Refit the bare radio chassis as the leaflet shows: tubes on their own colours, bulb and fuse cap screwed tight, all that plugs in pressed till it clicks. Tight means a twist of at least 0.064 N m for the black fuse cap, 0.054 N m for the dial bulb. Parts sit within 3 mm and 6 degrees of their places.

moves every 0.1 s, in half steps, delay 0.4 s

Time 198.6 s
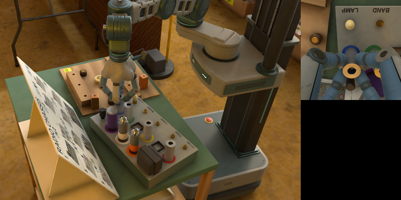C541 R485694480501600499488499401023t500480657i522500657m500522657r480500657e515637541

Rt500509496i487500494m500486494r513500494
Rt500500499i500500499m500501500r501500500
Rt500498500i502500500m500502500r498500500
R501492498t500496500i504500500m500504500r496500500
R501478498t500490500i510500500m500510499r489500499
R497464501t500488500m500509500r489500500
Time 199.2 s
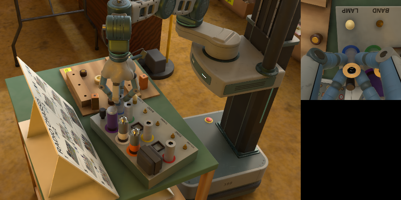C541 R485694480501600500488500401024t500479657i523500657m500522658r479500657e515636541

R483446511500510500500t500492500i506500500r492500500
R467440523500522500500t500498500
R444454536500538500500
R426480545502550501500
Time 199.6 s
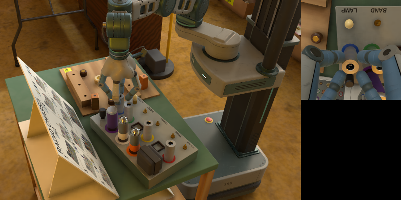C541 R485690479501600499489500401039t500471657i530500657m500529657r472500657e515634541

R421514547502552501500
R431544542500546500500
R452564530500528500500
R473572516
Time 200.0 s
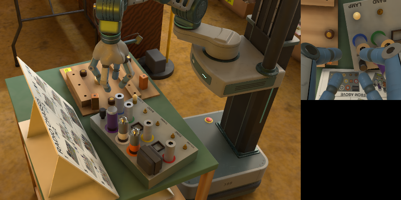C541 R476680485501600499469500405048t500466657i534500657m500533658r467500657e513623544

R489564507
R495546503
R499524502
hold
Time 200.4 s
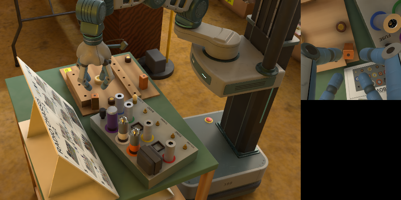C541 R463690492501600500444501417048t500466657i534500657m500533658r466500657e507630547

hold
hold
R498514499499500502500
R498526499
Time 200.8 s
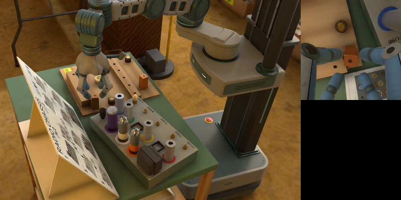C541 R462698493501600500445500417048t500466657i534500657m500533658r466500657e506641548

R500532500
R500526500
R500520500
R500516500
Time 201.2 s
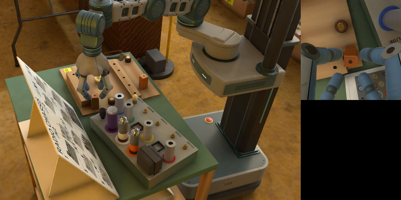C541 R462700493500600500445500417048t500466657i534500657m500533658r466500657e506642548

hold
hold
hold
R499500502500502500500t500505500i495500500m500495500r505500500
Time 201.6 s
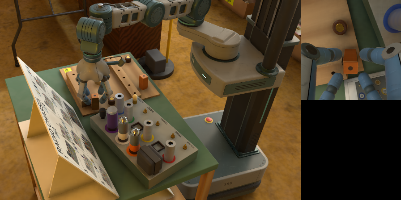C541 R462705493500600500445500417048t500466657i534500657m500533658r466500657e506648548

R501500503500504500500
Rt500505500m500495500r505500500
Rt500505500i495500500m500495500r505500500
Rt500505500m500495500r505500500
Rt500502500i495500500m500495500r505500500
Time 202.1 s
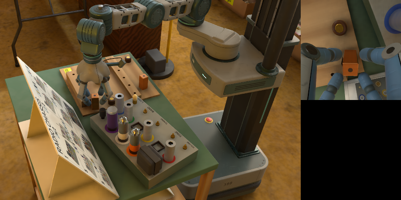C541 R462706493500600499444500417046t500468657i533500657m500532658r467500657e506650548

Rt500503499i496500499m500495498r504500499
R500498500t500510496i486500494m500485493r514500494
R500480500t500516492i477500488m500475487r524500488
R501456498502498501500t500518491i474500486m500473485r526500485
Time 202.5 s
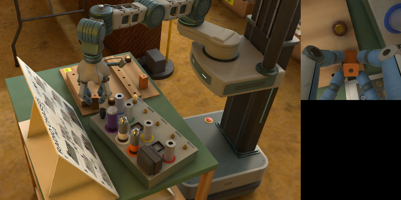C541 R462706493500600499443500418034t500474658i527500658m500527658r474500658e506650548

R503430497502496501500
R506412494500494500500r525500486
R509396492500494500500
R513392487500492500500
R520394477500490500500
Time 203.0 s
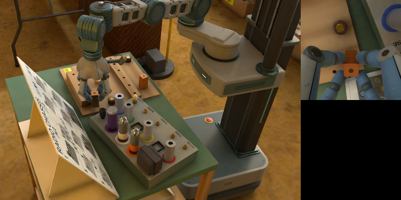C541 R462702493500600500444500417031t500475657i525500657m500525657r476500657e506646548

R529398470502488501500
R544408458502488501500
R555424445502488501500
R567448432502488501500
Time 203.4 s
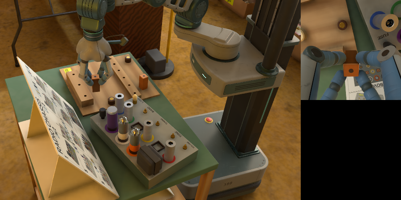C541 R464681492500600500448500415030t500475657i525500657m500525657r476500657e508625546

R574470426500488500500
R577486423500486500500
R578494421500486500500
R578500419502486501500
